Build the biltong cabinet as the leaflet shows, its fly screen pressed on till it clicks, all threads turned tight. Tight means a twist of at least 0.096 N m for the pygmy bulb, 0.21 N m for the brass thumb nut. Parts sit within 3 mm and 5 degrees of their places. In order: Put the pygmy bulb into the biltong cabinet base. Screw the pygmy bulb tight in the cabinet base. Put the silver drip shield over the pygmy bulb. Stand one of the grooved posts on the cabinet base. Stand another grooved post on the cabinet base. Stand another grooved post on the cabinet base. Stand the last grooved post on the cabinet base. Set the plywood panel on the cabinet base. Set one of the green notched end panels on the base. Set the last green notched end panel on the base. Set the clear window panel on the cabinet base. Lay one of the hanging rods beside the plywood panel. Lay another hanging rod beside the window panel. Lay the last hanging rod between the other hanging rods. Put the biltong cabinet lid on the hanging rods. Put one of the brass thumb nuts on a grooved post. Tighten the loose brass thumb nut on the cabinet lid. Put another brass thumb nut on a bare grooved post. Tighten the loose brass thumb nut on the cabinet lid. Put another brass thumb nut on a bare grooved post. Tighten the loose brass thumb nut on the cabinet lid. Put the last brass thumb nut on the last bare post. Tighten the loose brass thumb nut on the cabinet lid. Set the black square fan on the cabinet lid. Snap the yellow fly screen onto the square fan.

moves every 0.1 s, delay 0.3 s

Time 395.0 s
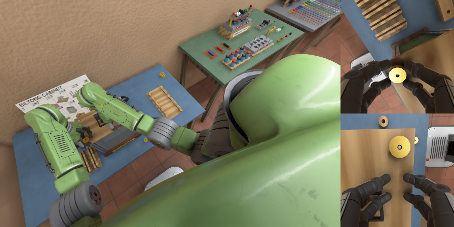C561 R430663326499600500558500418021t518482646i518518647m482519647r482482647e499613294 L398662302500600500478500598021t519518647i518482646m482482646r482518647e442610240

L500501500500447500500
L500501500500447500500
L500500500500446500500
L500500500500447500500
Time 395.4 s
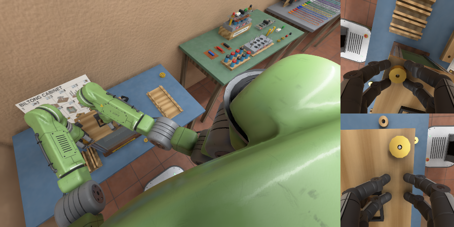C561 R430663326499600500558500418021t518482646i518518647m482519647r482482647e499613294 L398662302500600500416500554021t519519647i518482646m482482647r482518647e442614240

L500500500500447500500e499505501
Rr500496501 L500500500500447500500
L500500500500446500500
L500500501501446500500
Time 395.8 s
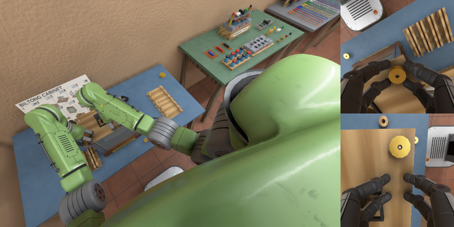C561 R430663326499600500558500418021t518482646i518518647m482519647r482482647e499613294 L398662302500600500402500478021t519519647i518482646m482482647r482518647e441618241

L500500500501447500500
L500500500500447500500
Rm500502501 L500501500500447500500
L500500500500447500500e499502501
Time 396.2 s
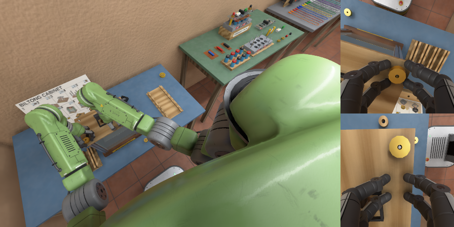C561 R430663326499600500558500418020t518482646i518518647m482518647r482482647e499613294 L398662302499600500446500416021t519519647i518482646m482482647r482518647e441621241

L500500500500447500500e500497499
Rt501500500 L500500500501446500500e501497499
L501500500501446500500
Rt501501500 L500499500501447500500e500501500
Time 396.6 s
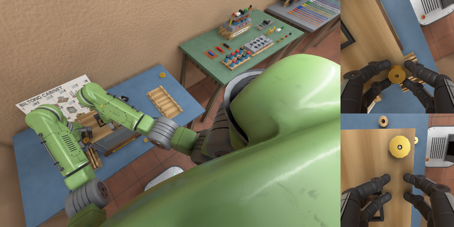C561 R430664326500600500558500418020t518482646i518518646m482519647r482482646e499614293 L398663302499600500521500402021t519519647i518482646m482482647r482518647e440624242

Rr500497502 L500500500500447500500
L500501500500448500500t500498500i500501500m500502500r500498500
Rt500500501 L500501500500464500500t500495500i500504500m500505500r500495500
L500501500500485500500m500505500r500495500
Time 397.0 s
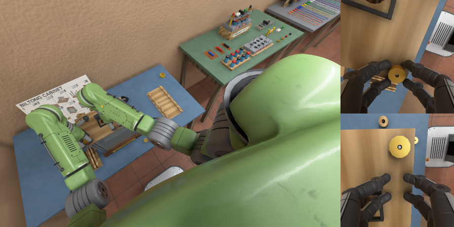C561 R430664326500600500558500418020t519482646i518518646m482518647r482482646e499613294 L398663302499600500584501446021t519519647i518482646m482482647r482518647e440624242

Rt499499500 L500501500t500495500i500504500m500505500r500494500
L501502500t500495500i500505500m500505500r500495500
Rm500501501 L501503500
L500504500t500498499i500502499m500503499r500497499
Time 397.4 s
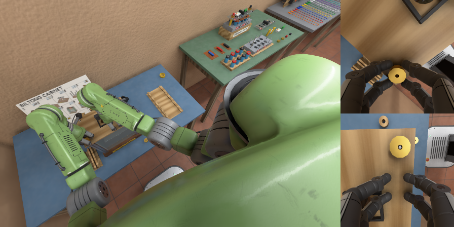C561 R430664326499600500558500418020t519483647i518518647m482519647r482482647e499613293 L398663302499600500599501486013t519514647i518485646m482486647r482514647e440626243

L500504500500500500500t500493497i500510496m500511495r500489495
Rm500501501r500497501 Lt500488495i500516493m500518492r500483492
Lt500487494i500518492m500519491r500482491
hold
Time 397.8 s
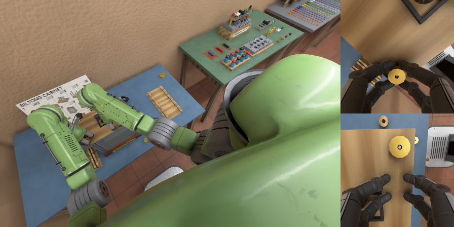C561 R430664326499600500558500418020t518482647i518518646m482518647r482482647e499614294 L398664302499600500599501485006t519510646i518489646m482489646r482510646e440627243

L500502500500502500500t499495498i500511495m500512495r500488495
L500502500500518500500t499501501i500503499m500505499r500495499
L500502499500538499500m500504499r500496499
Rt501501500m500501501 L501502499499551499500t499503501i500499500m500500501r500500501
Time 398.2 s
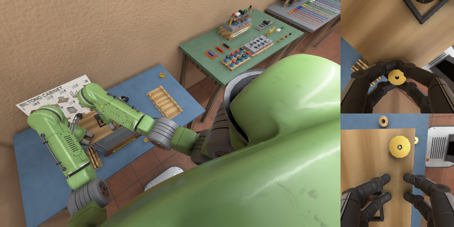C561 R430664326499600500558500418020t518482646i518518646m482518647r482482647e499614293 L398664302499600500599501485000t519504644i518493644m482494645r482506645e440627243

L500503500499554500500t499504502i500498501m500498501r500502501
L500503500500555500500e503491496
Rr500498501 L501503499500555500500
Rm500500501 L501503499500555500500
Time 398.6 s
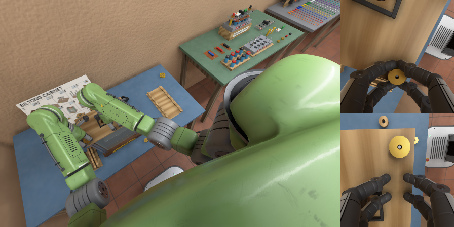C561 R430664326499600500558500418020t519482646i518518646m482518647r482482647e499613294 L398664302499600500577500436000t519506645i518491645m482493646r482507646e440625242

L500503500499554499500
Ri500506502 L500503500499554500500
Rt499499500 L501503499499555500500
L501503499499555500500
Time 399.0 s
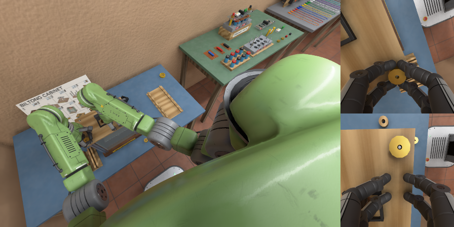C561 R430664326499600500558500418019t519483646i518518646m482518647r482482647e499613294 L398664302499600501509501400000t519506646i518490646m482493646r482509646e441621241

Ri500506503 L500503500499555500500
L500503499500555500500e502490497
Rt500500501 L500503499500555500500
Rr500499501 L500503499499554500500
